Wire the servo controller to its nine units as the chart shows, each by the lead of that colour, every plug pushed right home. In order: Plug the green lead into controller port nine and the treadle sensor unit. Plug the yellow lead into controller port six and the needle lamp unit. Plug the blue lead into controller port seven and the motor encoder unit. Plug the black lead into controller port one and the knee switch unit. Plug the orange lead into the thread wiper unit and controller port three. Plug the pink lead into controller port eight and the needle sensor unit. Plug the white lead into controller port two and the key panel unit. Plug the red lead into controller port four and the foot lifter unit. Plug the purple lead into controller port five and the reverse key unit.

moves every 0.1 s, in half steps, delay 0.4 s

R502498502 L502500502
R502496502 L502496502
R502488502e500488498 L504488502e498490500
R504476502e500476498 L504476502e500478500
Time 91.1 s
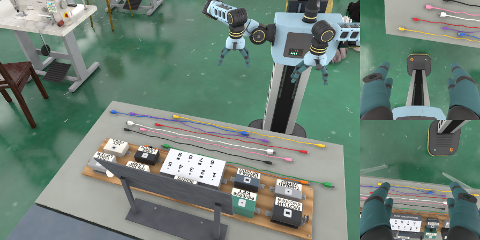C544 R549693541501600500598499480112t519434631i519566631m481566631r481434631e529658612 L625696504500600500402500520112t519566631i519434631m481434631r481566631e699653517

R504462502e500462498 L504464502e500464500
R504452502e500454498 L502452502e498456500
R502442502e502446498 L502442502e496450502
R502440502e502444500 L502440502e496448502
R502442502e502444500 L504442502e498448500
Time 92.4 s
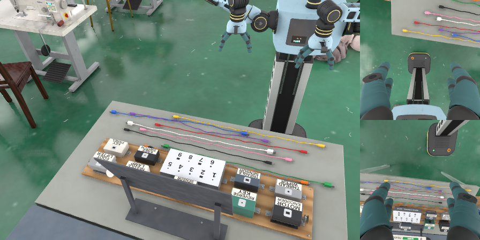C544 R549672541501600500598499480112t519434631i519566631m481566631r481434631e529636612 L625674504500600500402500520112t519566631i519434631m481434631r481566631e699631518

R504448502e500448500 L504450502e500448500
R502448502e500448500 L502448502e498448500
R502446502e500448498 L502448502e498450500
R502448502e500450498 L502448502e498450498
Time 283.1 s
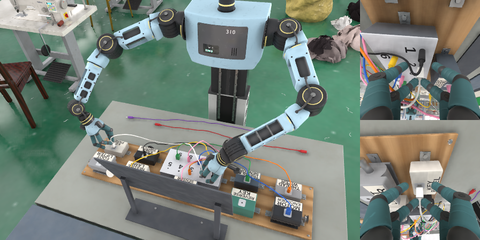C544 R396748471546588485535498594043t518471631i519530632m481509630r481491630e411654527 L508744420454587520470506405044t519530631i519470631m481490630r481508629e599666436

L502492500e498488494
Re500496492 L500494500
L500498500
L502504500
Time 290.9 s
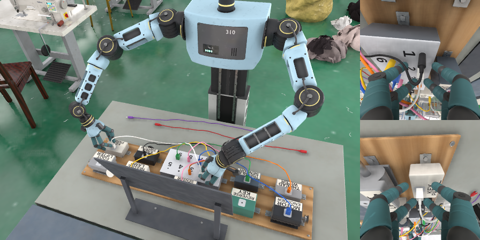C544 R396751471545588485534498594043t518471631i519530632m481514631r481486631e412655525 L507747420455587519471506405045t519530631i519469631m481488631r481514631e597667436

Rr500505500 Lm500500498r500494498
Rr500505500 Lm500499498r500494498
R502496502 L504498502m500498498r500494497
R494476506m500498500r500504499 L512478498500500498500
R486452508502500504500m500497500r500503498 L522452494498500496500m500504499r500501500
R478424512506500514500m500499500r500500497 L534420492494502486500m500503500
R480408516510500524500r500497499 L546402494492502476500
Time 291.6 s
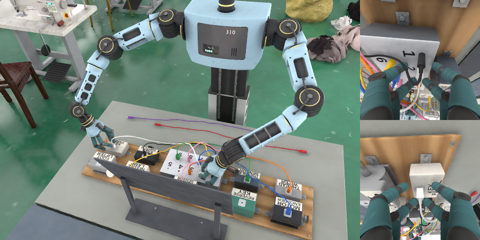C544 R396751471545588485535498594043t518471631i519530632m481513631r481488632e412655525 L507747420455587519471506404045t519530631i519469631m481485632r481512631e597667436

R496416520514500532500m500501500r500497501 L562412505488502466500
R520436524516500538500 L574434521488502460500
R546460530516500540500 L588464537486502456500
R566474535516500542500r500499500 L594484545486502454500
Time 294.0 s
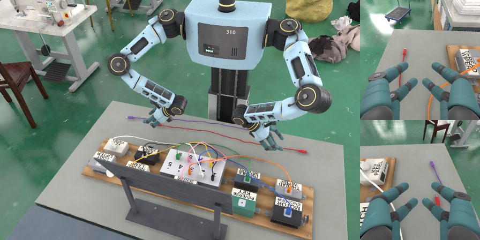C544 R448746503428561531539499592043t518471631i519530632m481512631r481487631e430671500 L591747457577560477471500404045t519530631i519469631m481487631r481513631e598667436

R524530514 L526528516500500496500
hold
hold
hold
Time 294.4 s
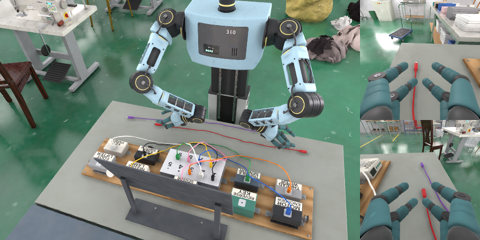C544 R461754509417542535539500592043t518471631i519530632m481512631r481487631e449683493 L607754465586543473470500405045t519530631i519469631m481487631r481513631e597677442

hold
hold
hold
R498500502
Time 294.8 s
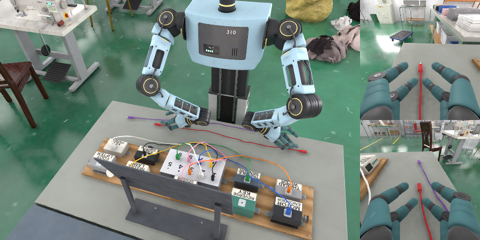C544 R463757511417542536539500592043t518471631i519530632m481512631r481487631e451684493 L609757466587542473470500405045t519530631i519469631m481487631r481513631e597678443

R498502502 L498498502
R498502502
hold
hold
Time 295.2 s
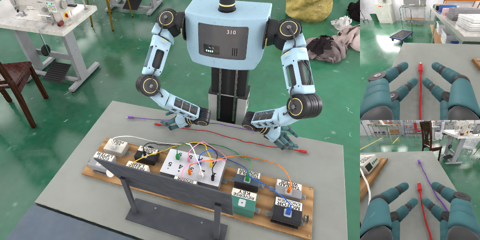C544 R463757511417543536539500592043t518471631i519530632m481512631r481487631e450684494 L609757466587542473470500405045t519530631i519469631m481487631r481513631e597678443

R468508518500488500500 L532510490500486500500
R440518531500480502500 L558520479498476502500
R438526531500480502500 L562528479498478502500e556490509
R458528520 L540530486e536504514
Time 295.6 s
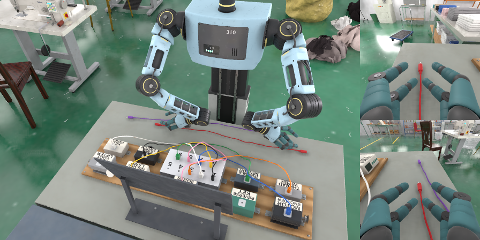C544 R463757511417543536539500592043t518471631i519530632m481512631r481487631e450684494 L609757466587542473470500405045t519530631i519469631m481487631r481513631e597678443

R482526510 L520528496500496500500
R494520504 L506522500
R498512502
L498504502
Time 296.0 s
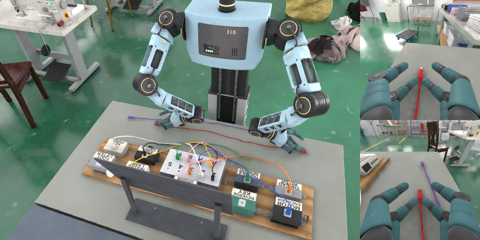C544 R454761515413542527530500595043t518471631i519530632m481512631r481487631e447684496 L618761463589542483481500402045t519530631i519469631m481487631r481513631e605677444

hold
hold
Lr500499501
hold
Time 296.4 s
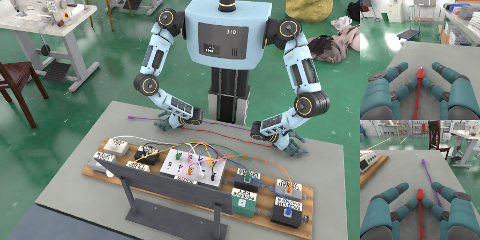C544 R453764515413542527530500596043t518471631i519530632m481512631r481487631e448685497 L619764463589542483482500402045t519530631i519469631m481488631r481513631e605678445

hold
R500502500 L500500502
hold
Lr500500499
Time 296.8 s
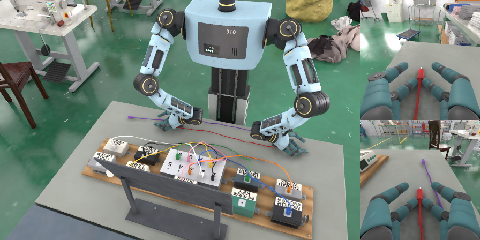C544 R453764515413542527530500596043t518471631i519530632m481512631r481487631e448685497 L619764463589542483482500402045t519530631i519469631m481488631r481512631e605678445

Rr500500501
hold
Rr500500502
Rr500499502
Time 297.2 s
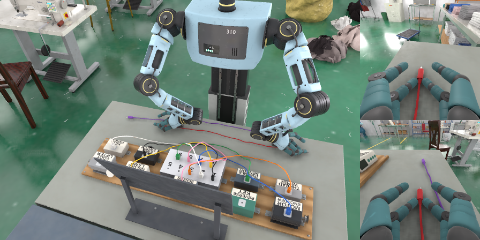C544 R453764515413542527530500595043t518471631i519530632m481512631r481488631e448685497 L619764463589542483482500402045t519530631i519469631m481488631r481512632e605678445

hold
R500502504r500497500 Lr500486493
Lm500512495r500484493
Rr500496499 Lm500516493r500485493
Rr500496498 Lr500485491
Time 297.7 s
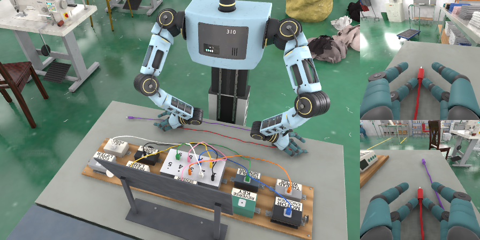C544 R453764515413542527530500596043t518471631i519530632m481512631r481489632e448685496 L619764463589542483482500402045t519530631i519469631m481488631r481512631e605678445

Lr500485491
Rr500498499
Rm500501501r500501501
Rr500503501
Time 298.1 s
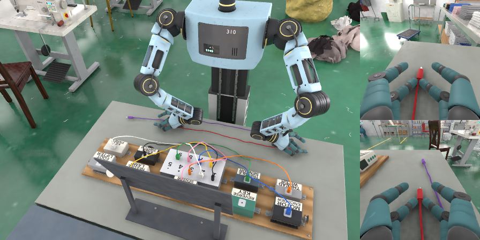C544 R453764515413542527530500596043t518471631i519530632m481512631r481487631e448685497 L619764463589542483482500402045t519530631i519469631m481488631r481506628e605678445

Rr500503501
Rm500502501r500503501
Rr500504501
Rm500502500r500504501
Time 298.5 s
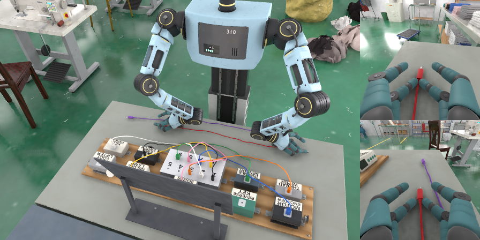C544 R453764515413542527530500596043t518471631i519530632m481512631r481485630e448685497 L619764463589542483482500402045t519530631i519469631m481488631r481505628e605678445

Rr500504500
Rm500501499
Rm500499499r500503498
Rm500484493r500500499
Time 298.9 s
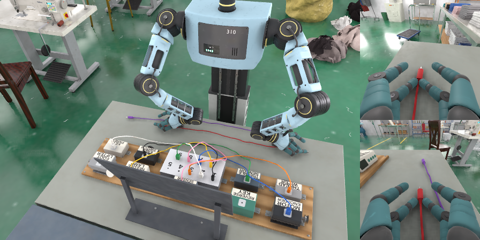C544 R453764515413542527530500596043t518471631i519530632m481513632r481488632e448685496 L619764463589542484482500402045t519530631i519469631m481488631r481505628e605678445

Rm500484493r500511495
Rm500485493r500517493
Rm500485491
Rm500485491r500516493
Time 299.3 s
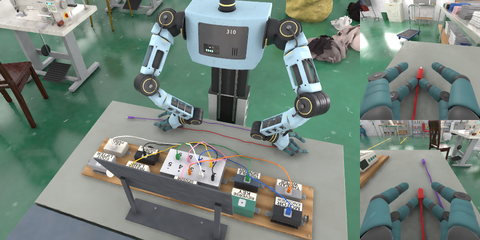C544 R453764515413542527530501596043t518471631i519530632m481511630r481488632e448685496 L619764463589542484482500402045t519530631i519469631m481488631r481505628e605678445

hold
hold
hold
hold
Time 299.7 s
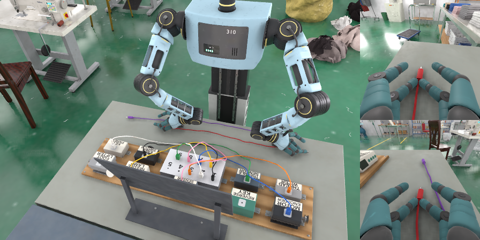C544 R453764515413542527530501596043t518471631i519530632m481506628r481489631e448685497 L619764463589542483482500402045t519530631i519469631m481488631r481505628e605678445

hold
R510488498500500498500 L484482504498498502500
R520472494498502494500 L466462506496496506500
R524452484492504488500 L440442503492490514500
R518444476486504482500 L422434499490484522500
R498446470482506478500 L410438491486478528500
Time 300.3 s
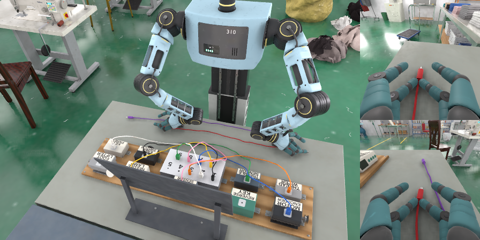C544 R453764515413542527530500596043t518471631i519530632m481506628r481489631e448685496 L619764463589542483482500402045t519530631i519469631m481488631r481505628e605678445

R476452464480506476500 L406444483486474530500
R460458460480508476500 L406452479484474532500
R452460458480508476500 L406454479484474532500
R448462457480508476500 L406456479484474532500
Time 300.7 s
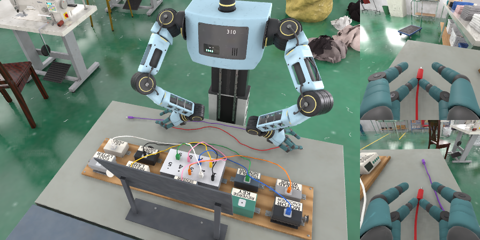C544 R457757512416548526531502595043t518471631i519530632m481506628r481489631e445681494 L610756463586549486487495401045t519530631i519469631m481488631r481505628e606674442

R446464457478506474500 L406458479484474532500
R446466457478506474500 L408458479484474532500
R448466457480506474500e433432575 L408460479484474532500
R448466457480506476500e437448597 L408460479484474532500
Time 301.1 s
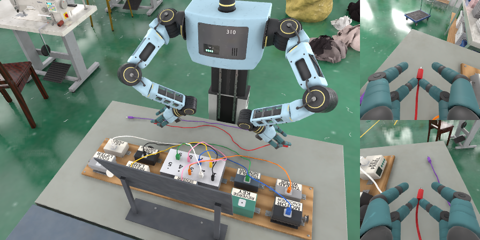C544 R450749504427565522536509593043t518471631i519530632m481506628r481489631e428665497 L591746460576565494506484401045t519530631i519469631m481488631r481505628e607666438

R448464455480506476500e447462611 L406460479484474532500
R444466457478506476500 L406460479484476534500
R444466455478506476500 L406460479484476534500
R446466455478506476500 L408460479484476534500
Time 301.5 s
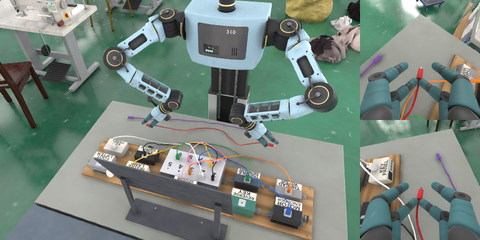C544 R441743496440578516542514590043t518471631i519530632m481506628r481489631e416652510 L575739456562578498526478406045t519530631i519469631m481488631r481505628e606663436

R448466455478506476500 L408460479484474534500e474482488
R448466455478506476500 L408462479486474534500e472486490
R450466455478506474500 L406462479486476534500
R450466455478506474500 L406462479484476532500
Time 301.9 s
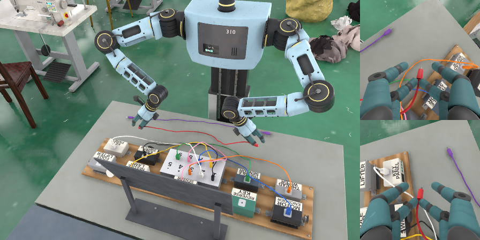C544 R431738488453588508548518586043t518471631i519530632m481505628r481489631e410646528 L557732452546589498544476414045t519530631i519469631m481488631r481505628e602661434

R448466457480508474500 L404464479484474534500
R448468455478508476500 L402472479484474534500
R448472455478506476500 L400482477484474534500
R448476453478506476500 L398490477484476534500
